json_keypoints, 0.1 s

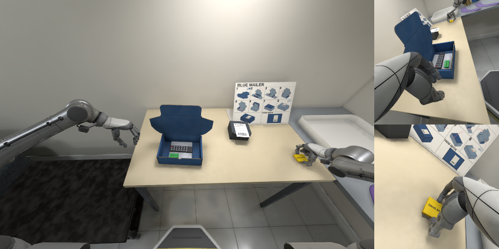R 512 -662 11, 3 1 -100, 100 3 3, 26, tips 15 20 123, 17 77 123, 7 48 68, -11 46 61. L 495 273 179, -23 -12 -96, -46 89 0, 29, tips 15 -28 134, 25 -73 135, 7 -73 135, -11 -74 132. Base. Head 0 45. Camera 136 -2 666, 71 0 -71, 0 -100 0
{"right": {"points": [508.4, -662.5, 130.9, 489.2, -662.5, 10.3, 534.7, -661.0, 11.7], "thumb": [14.6, 20.4, 123.2], "index": [17.1, 76.6, 123.3], "middle": [7.1, 47.6, 68.4], "ring": [-10.7, 45.9, 61.1]}, "left": {"points": [523.5, 287.4, 294.5, 484.3, 294.9, 178.8, 506.6, 251.3, 178.7], "thumb": [14.8, -27.6, 134.3], "index": [24.6, -72.8, 135.3], "middle": [6.8, -72.8, 134.8], "ring": [-10.9, -73.7, 131.5]}, "base": [0.0, 0.0, 0.000], "head": [0.000, 0.785]}

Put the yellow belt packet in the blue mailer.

{"right": {"points": [508.5, -661.7, 154.7, 497.2, -661.5, 34.3, 527.3, -660.5, 35.2], "thumb": [15.6, 29.4, 120.2], "index": [18.1, 67.7, 121.3], "middle": [7.1, 48.5, 67.8], "ring": [-10.7, 46.3, 60.6]}, "left": {"points": [523.3, 287.6, 294.6, 484.1, 295.1, 178.8, 506.5, 251.5, 178.8], "thumb": [15.2, -27.6, 134.4], "index": [24.7, -72.4, 135.3], "middle": [6.8, -73.0, 134.8]}, "base": [0.0, -0.1, 0.000]}
